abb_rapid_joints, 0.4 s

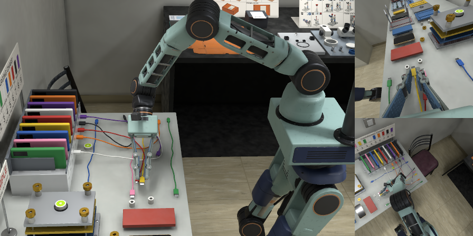R joints 0 59 -21 97 71 69 25, 525 65 71, 2 71 -71, 100 -2 1, 15. Torso joints 419. Base. Camera 532 1285 1041, -8 -84 -53, -100 7 4
MoveAbsJ [-0.5,58.7,-20.7,96.6,70.7,68.6,24.6], vmax, fine, tool0;
g_MoveTo 15.0;
Set_torso [419.2];
Set_base [0.0,0.0,0.0];

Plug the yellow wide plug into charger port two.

MoveAbsJ [-3.3,46.0,-25.8,100.8,67.0,72.7,33.9], vmax, fine, tool0;
g_MoveTo 0.0;
Set_base [-0.1,0.0,0.0];
